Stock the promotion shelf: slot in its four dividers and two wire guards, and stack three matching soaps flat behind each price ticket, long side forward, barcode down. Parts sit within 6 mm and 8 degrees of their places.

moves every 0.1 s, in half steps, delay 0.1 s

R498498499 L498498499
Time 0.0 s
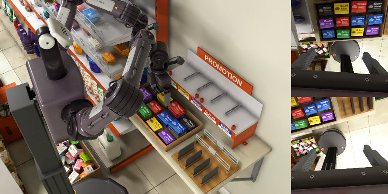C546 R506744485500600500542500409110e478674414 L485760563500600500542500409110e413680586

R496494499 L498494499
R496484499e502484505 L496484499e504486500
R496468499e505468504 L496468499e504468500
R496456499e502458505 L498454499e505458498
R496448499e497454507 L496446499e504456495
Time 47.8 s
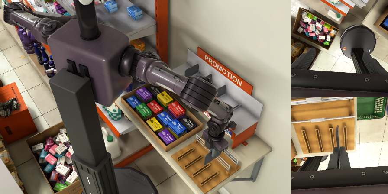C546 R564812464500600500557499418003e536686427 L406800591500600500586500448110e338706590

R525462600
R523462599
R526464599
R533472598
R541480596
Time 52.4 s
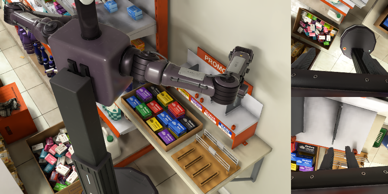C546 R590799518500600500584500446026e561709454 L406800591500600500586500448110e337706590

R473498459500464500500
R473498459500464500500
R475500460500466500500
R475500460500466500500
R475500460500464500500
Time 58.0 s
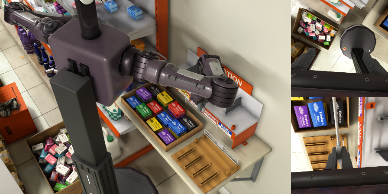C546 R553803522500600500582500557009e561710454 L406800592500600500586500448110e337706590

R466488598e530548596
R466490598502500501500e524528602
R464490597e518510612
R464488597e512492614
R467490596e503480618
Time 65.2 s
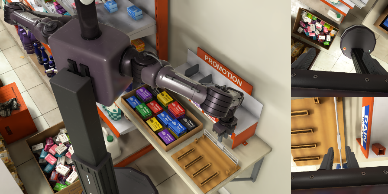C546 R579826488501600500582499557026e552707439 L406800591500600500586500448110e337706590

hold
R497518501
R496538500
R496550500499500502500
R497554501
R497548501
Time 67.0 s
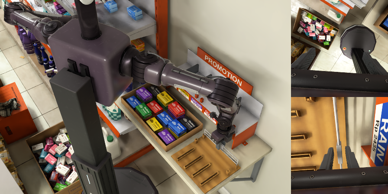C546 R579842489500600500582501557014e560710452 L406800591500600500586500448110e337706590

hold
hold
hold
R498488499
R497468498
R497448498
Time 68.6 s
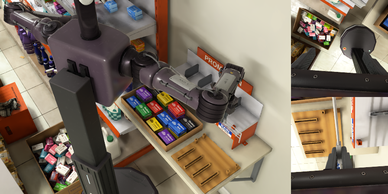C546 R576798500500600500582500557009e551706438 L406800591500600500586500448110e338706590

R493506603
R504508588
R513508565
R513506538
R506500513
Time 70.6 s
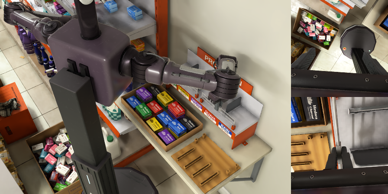C546 R577812525501600500582499557009e563708460 L406800592500600500586500448110e337706590

R498506499500500500540
R498506499500500500540
R498506499500500500540
R498506499500500500540
R498500499500500500539
hold
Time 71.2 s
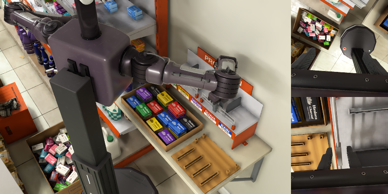C546 R578813525500600500582500557047e564709461 L407800592500600500586500448110e337706590

hold
hold
R498492499
R498470499
R494444499
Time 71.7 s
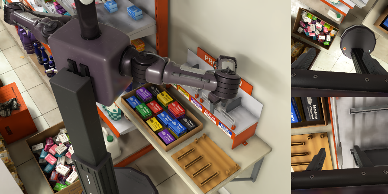C546 R577812525500600500582500557065e563708460 L406800592500600500586500448110e337706590

R469438498
R438448496500498500500
R413480493
R402512494500498500500
R406546494
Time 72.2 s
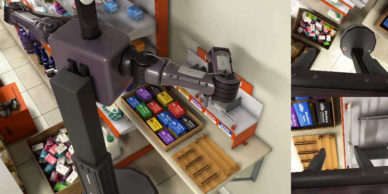C546 R563801524501600500582499558065e561707455 L406800591500600500586500448110e337706590

R414568496499498502500
R421576496
R424578495500498500500e515522550
R422578494e514526559
R424572495502498501500
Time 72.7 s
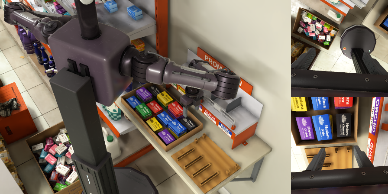C546 R540821523500600499581500559065e565713467 L406800592500600500586500448110e337706590

R439560494502498501500
R456544495
R476522498
R492506498
hold
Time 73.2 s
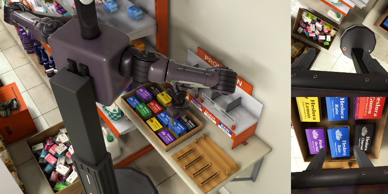C546 R528833522500600500580500560065e565719475 L406800592500600500586500448110e337706590

hold
hold
hold
R500514500
R500530500500498500500
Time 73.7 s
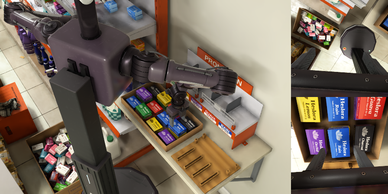C546 R528834522500600500580500560065e565719475 L406800592500600500586500448110e337706590

R501540498
R501542498
R499538497
R498528499
R498516499
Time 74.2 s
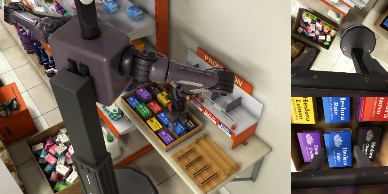C546 R528845523500600500580500560065e565724479 L406800592500600500586500448110e337706590

hold
hold
R499498497
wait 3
R499498497
hold
R499500497
hold
hold
R499498497500500500487
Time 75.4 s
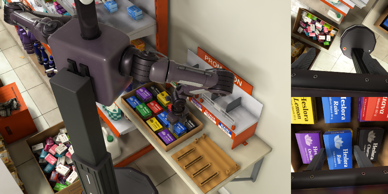C546 R528845522500600500580500560065e565725480 L406800592500600500586500448110e337706590

hold
hold
R498500499
hold
hold
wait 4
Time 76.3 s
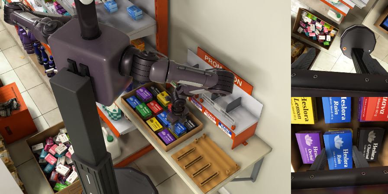C546 R528846522500600500580500560054e565725480 L406800592500600500586500448110e337706590

R499488497e502490504
R499466497
R503442499
R505422499
R524414498
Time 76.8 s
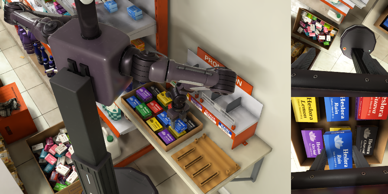C546 R528834522500600500580500560054e565719474 L406800592500600500586500448110e337706590

R551420495500502500500
R570426495
R576428496500502500500
R578428497498504499500
R576430496
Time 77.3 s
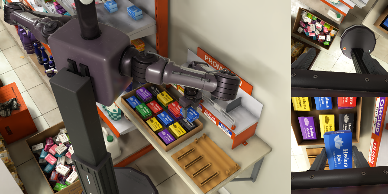C546 R547813522500600500581500559054e562709458 L406800591500600500586500448110e337706590

R579432495501502498500
R582436495501502498500
R589450494500502500500
R595470496
R601486497
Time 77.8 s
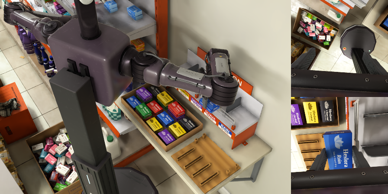C546 R571798520500600500582500557054e560706451 L406800591500600500586500448110e337706590

R604498496
R603504495
R601504494
R589502494
R569500497e515496537
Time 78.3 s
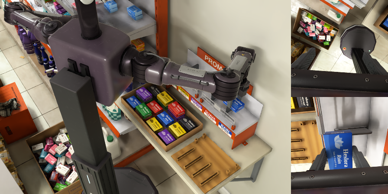C546 R599799519499600500582500557054e563707459 L407800592500600500586500448110e337706590

R543498497
hold
hold
hold
R497498498
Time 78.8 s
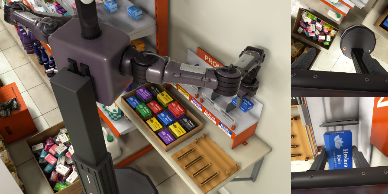C546 R605799519500600500582500557054e564706462 L406800591500600500586500448110e337705590

hold
R498502499
R499522497498502499500
R500546496
R499562497
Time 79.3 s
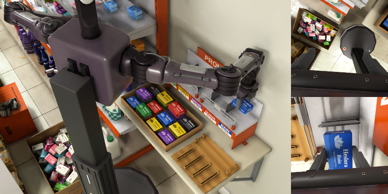C546 R606805519500600499582500557054e564708464 L406800591500600500586500448110e337705590

R498570499
R498562499
R498546499
R497530498
R497518498
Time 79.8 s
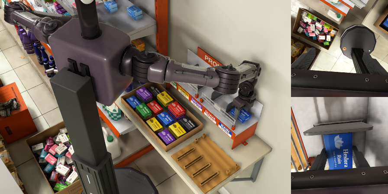C546 R606820519500600499582500557054e565712469 L407800592500600500586500448110e337705590

hold
hold
hold
R498500499500500500510
hold
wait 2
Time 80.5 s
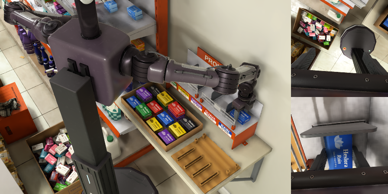C546 R606821519500600499582500557054e566712470 L406800591500600500586500448110e337705590

hold
hold
R497494498
R497472498
R497444501
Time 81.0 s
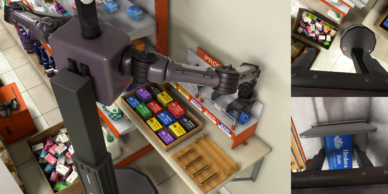C546 R606820519500600499582500557064e565712469 L406800592500600500586500448110e337705590

R497420501
R490410501
R462430513
R431460527500502500500
R413484537
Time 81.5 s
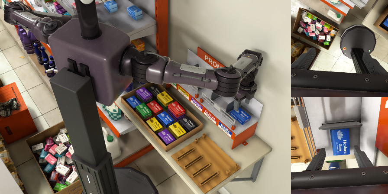C546 R600802521501600500583500557064e564707461 L406800591500600500586500448110e337705590

R406498542500502500500e505496507
R402502540499502502500e505498515
R405500539e507498520
R403502538500502500500
R403502538
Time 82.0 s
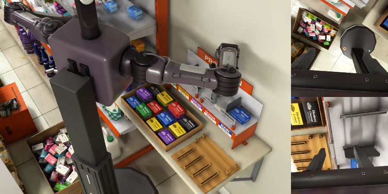C546 R575801532501600499584500555064e565707465 L406800592500600500586500448110e337706590

R403502538501502503500
R405502539
R405502539500502500500
R408504539500502500500e507504571
R412520539500502500500e505510575
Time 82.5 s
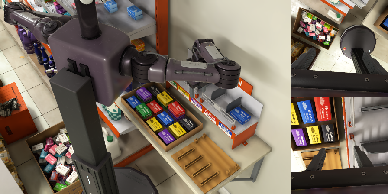C546 R548802544501600499585500553064e567709479 L406800592500600500586500448110e337706590

R420540537502502501500e498520578
R437564533
R453580528500502500500
R465590521
R476588514
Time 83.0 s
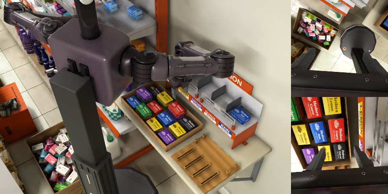C546 R530818553501600499586500552064e565718499 L406800592500600500586500448110e337706590

R487574506
R496554500e490522517
R499528497
hold
hold
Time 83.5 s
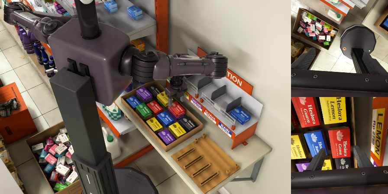C546 R528834555501600499586500552064e562724503 L406800592500600500586500448110e337706590

hold
R501498498
hold
R501502498
R501508498
R502512497
R502514497502500501500
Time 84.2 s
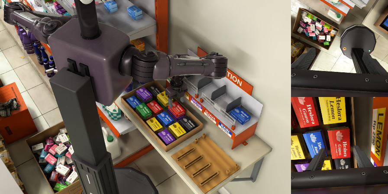C546 R528835555501600499586500552064e562725503 L406800592500600500586500448110e337706590

R501516498
R502518497
R501524498
R501530498
R501524498
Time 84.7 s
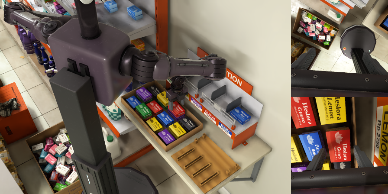C546 R529841555500600500586500552064e561728504 L406800592500600500586500448110e337706590

R499512497
hold
R499498497
hold
hold
R501498498500500500487
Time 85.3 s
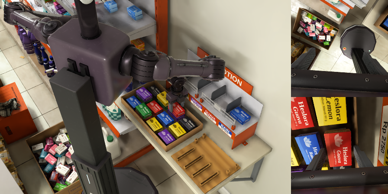C546 R529843555500600500586500552064e561729504 L406800592500600500586500448110e337706590

hold
hold
R498500499
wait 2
R499496497
R499478497
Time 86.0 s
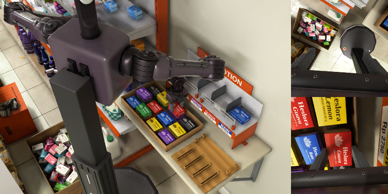C546 R529843555500600500586500552054e561729504 L406800592500600500586500448110e337706590

R501458498
R501436498e513468489
R499418497e515460486
R506408494e517452480
R513406486
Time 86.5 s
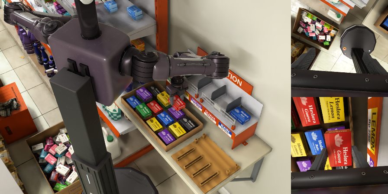C546 R529824555500600500586500552054e564719499 L406800592500600500586500448110e337706590

R529410475500498500500
R545418464500494500500
R552424459500494500500
R556430456499496502500
R566440462499496502500
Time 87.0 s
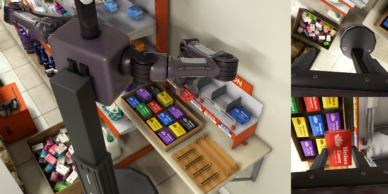C546 R541802546500600500584500555054e567709481 L406800592500600500586500448110e337706590

R577454471498496499500
R589474483
R597492492
R600500496
R599502498
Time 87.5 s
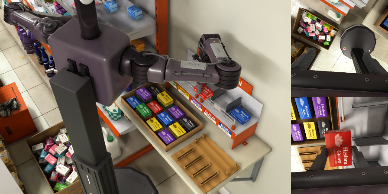C546 R567796542500600500583500556054e566707471 L406800592500600500586500448110e337706590

R597504497e501494510
R593504496e502492520
R575500498
R552500498
R526500499501500498500
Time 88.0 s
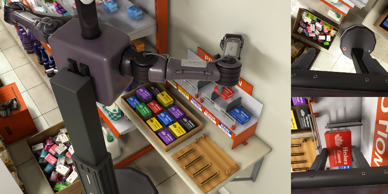C546 R589797541500600500583501556054e567706475 L406800592500600500586500448110e337706590

hold
R497496498
hold
hold
hold
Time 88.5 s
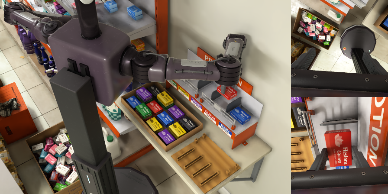C546 R590797541500600500583500556054e567706475 L406800591500600500586500448110e337706590

hold
R497498501
hold
R497498498
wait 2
R497522498
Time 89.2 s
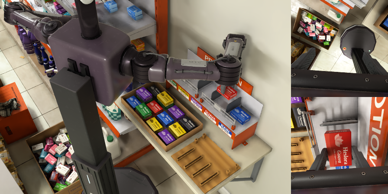C546 R590797541500600500583500556054e567706475 L406800592500600500586500448110e337706590

R498548496500498500500
R498564496
R499568497
R498560499
R498546499
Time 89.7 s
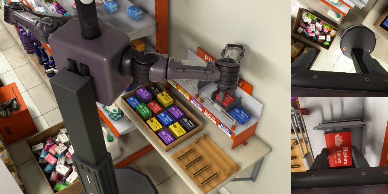C546 R590814541500600500582500557054e567711479 L406800592500600500586500448110e337706590

R497530498
R497518498
R498508499
hold
hold
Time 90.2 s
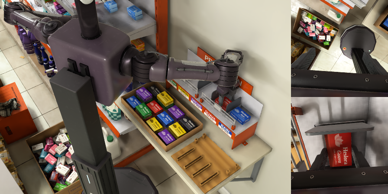C546 R590819541500600500582500557054e567713480 L406800592500600500586500448110e337706590

hold
R498500499500500500510
hold
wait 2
R498482496
R498456496
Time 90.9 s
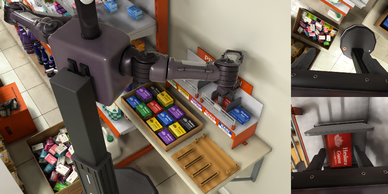C546 R590819541500600500582500557064e567712480 L406800592500600500586500448110e337706590

R494428499
R486410504e503468488
R461424514
R427464529500502500500
R403494538
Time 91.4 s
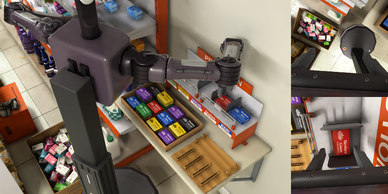C546 R584800543500600500582500557064e567707476 L406800591500600500586500448110e337706590

R397500542
R397502542
R398502540499502502500e502502557
R399500538
R398500540
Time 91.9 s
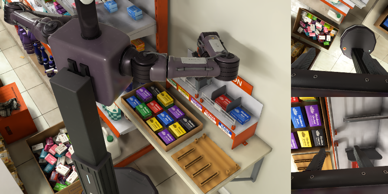C546 R556801555500600500583500556064e567708488 L406800592500600500586500448110e337706590

R398502540e492502574
R400500541502502501500e486488582
R402508540
R406522538
R418544538500500500500
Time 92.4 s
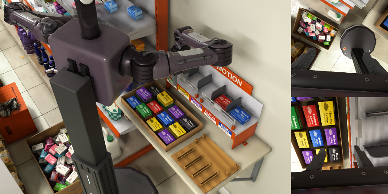C546 R529803567500600500584500555064e563709510 L406800592500600500586500448110e337706590

R436570534
R454588527
R467596520
R480590511
R494572503
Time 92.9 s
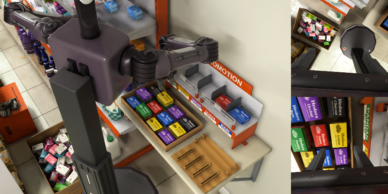C546 R514825575500600499584500555064e553723524 L406800592500600500586500448110e337706590

R501546498
R502518497
hold
hold
R501498498500502500500
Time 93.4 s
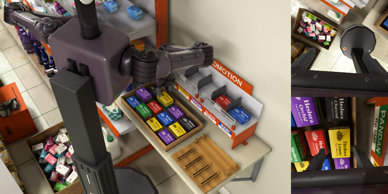C546 R513833576500600500584500555064e552727524 L406800592500600500586500448110e337706589

hold
hold
hold
R500498496
R503498495
hold
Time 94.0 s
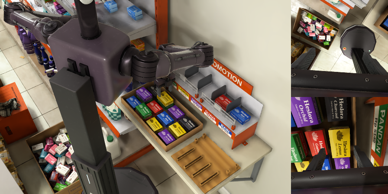C546 R514833576500600500584500554064e552727524 L406800592500600500586500448110e337706589

hold
hold
R499514497
R499532497
R500542496
R499542497
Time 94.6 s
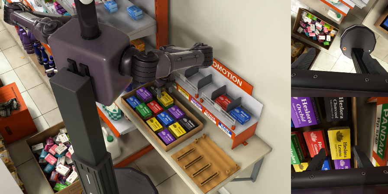C546 R514838576500600500584500554064e551730525 L406800592500600500586500448110e337706590

R499536497
R499530497
R499516497
hold
hold
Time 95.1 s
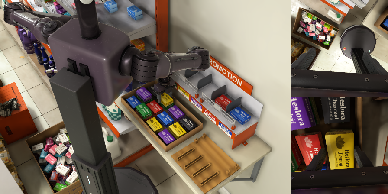C546 R513846575500600500584500554064e548733526 L406800592500600500586500448110e337706590

R502498497502500501487
hold
hold
hold
hold
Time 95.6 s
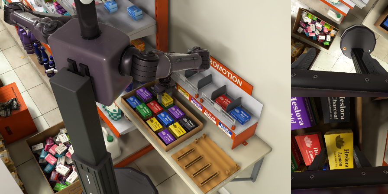C546 R513846575500600500584500554054e549733525 L406800592500600500586500448110e337706590

hold
R501496498
R501478498
R501458498
R499438497e514466499
R500422496
